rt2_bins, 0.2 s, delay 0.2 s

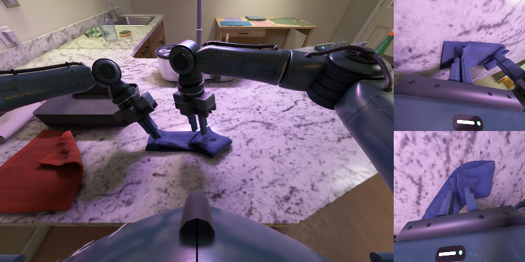R 443 -7 954, -11 -15 -98, -59 -78 19, 26. L 433 127 939, -23 -49 -84, 11 -87 48, 3. Base. Head 0 46. Camera 110 0 1286, 70 0 -72, 0 -100 0

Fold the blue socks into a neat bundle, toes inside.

0 124 119 149 137 119 127 185 127 126 132 132 123 128 255 128 128 128 128 128
